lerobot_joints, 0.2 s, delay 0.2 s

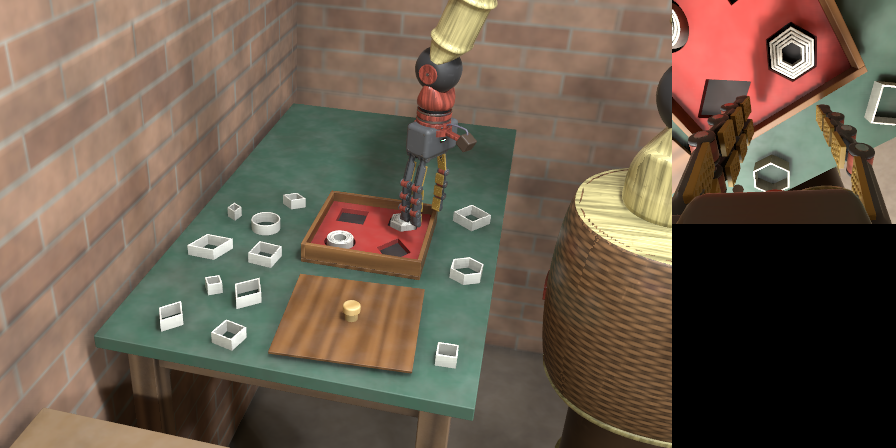R joints 14 9 44 105 0 21 10, 455 -102 884, 1 0 -100, -41 -91 0, 68. Torso joints 281. Base. Camera 154 1202 1601, 30 -81 -50, -93 -36 2
{"j1.pos": 13.7, "j2.pos": 9.4, "j3.pos": 43.8, "j4.pos": 105.3, "j5.pos": 0.3, "j6.pos": 20.7, "j7.pos": 10.0, "grip.pos": 51, "t1.pos": 280.8, "forward.pos": 0.0, "left.pos": 0.0, "turn_left.pos": 0.0}

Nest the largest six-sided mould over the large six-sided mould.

{"j1.pos": 8.0, "j2.pos": 2.4, "j3.pos": 47.7, "j4.pos": 115.6, "j5.pos": -0.1, "j6.pos": 14.1, "j7.pos": 17.1, "grip.pos": 53, "t1.pos": 280.8, "forward.pos": 0.2, "left.pos": 0.0, "turn_left.pos": 0.0}
